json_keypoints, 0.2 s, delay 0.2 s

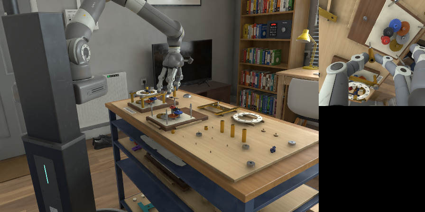R 458 -268 166, -6 1 -100, -99 11 6, 9, tips 0 -18 175, 30 95 176, 0 14 178, -30 94 176. Base. Camera -692 -810 461, 84 46 -30, 47 -88 -5
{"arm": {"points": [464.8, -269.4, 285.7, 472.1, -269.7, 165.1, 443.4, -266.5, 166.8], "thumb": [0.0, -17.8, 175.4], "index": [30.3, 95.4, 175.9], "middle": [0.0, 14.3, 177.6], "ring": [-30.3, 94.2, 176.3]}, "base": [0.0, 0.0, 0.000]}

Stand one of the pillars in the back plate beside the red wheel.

{"arm": {"points": [466.2, -268.7, 275.7, 469.0, -269.6, 155.3, 449.1, -267.3, 156.5], "thumb": [0.0, -5.1, 170.2], "middle": [0.0, -6.0, 168.6], "ring": [-30.3, 94.1, 176.3]}}
